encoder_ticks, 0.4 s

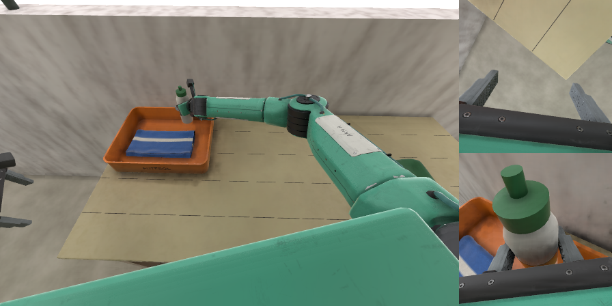R joints 76 11 -96 62 -154 28 66, 849 57 139, 78 41 -47, 46 -89 0, 57. L joints 77 96 -80 126 85 -78 -45, 419 477 213, 17 -1 -99, -96 -24 -16, 109. Torso joints 672. Base. Head -12 52. Camera 129 -13 656, 60 -13 -79, -21 -98 0
2913,2171,951,2759,293,2365,2796,57,2927,3135,1136,3485,3012,1159,1537,109,672,0,0,2048,1912,2639

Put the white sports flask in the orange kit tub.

2868,2155,966,2717,242,2338,2808,47,2927,3135,1136,3485,3012,1160,1537,109,673,0,0,2048,1911,2638
